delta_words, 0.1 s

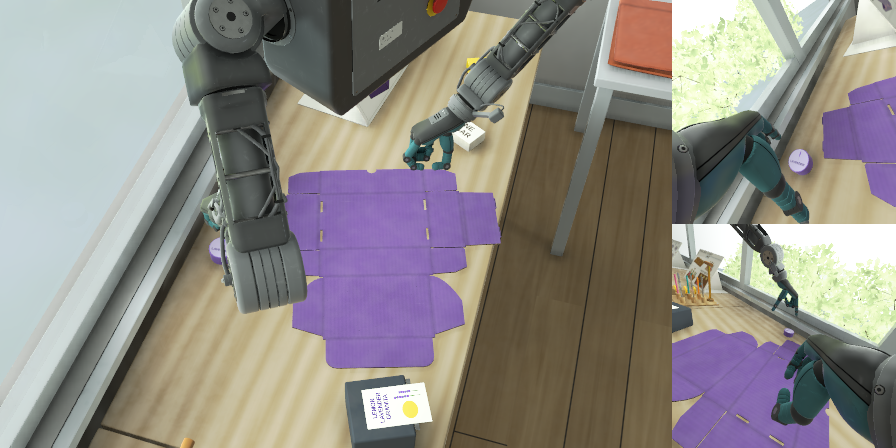R 154 1313 1173, -10 94 -34, -98 -14 -12, 8, tips 17 30 104, 19 61 104, 6 44 72, -10 40 64. L -240 1323 1032, 0 100 0, 54 0 -84, 72, tips 15 12 123, 15 -106 124, 6 -44 75, -10 -40 66. Base. Camera 1455, -2 78 62, 100 2 0

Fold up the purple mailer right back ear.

R right 11 away 12 tipaway 4 cw 3 tipleft 3 open 13t500492503i498511504m500500503r500500503 L right 0 tipaway 0 close 1t500500500i500500500m500500501r500500501 B500500500
